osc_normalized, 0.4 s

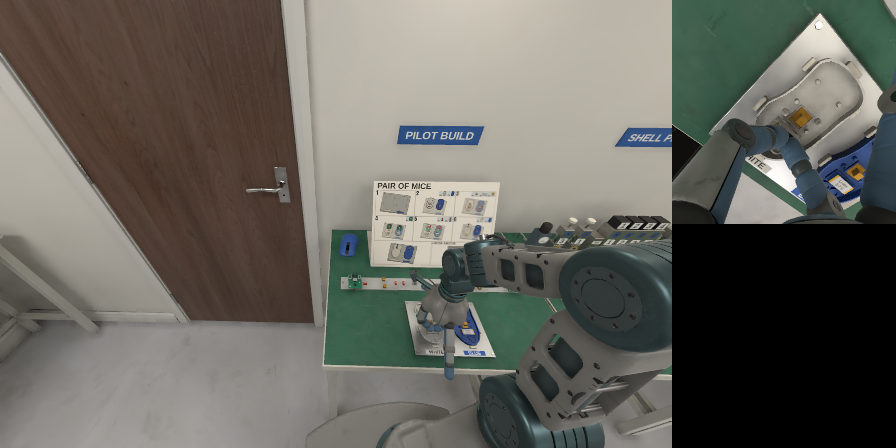R 334 -168 40, 0 0 -100, -18 -98 0, 0, tips 0 -8 157, 123 0 139, 0 8 157, -123 0 139. Base. Camera 24 150 707, 76 -11 -64, -15 -99 0

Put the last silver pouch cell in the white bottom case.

[-0.005, 0.001, -0.016, 0.000, 0.000, 0.000, 1.00, 0.000, 0.000, 0.000, -0.040, 0.000, 0.031, 0.000, 0.000, 0.000, 0.041, 0.000, 0.035, 0.000, 0.000, 0.000]
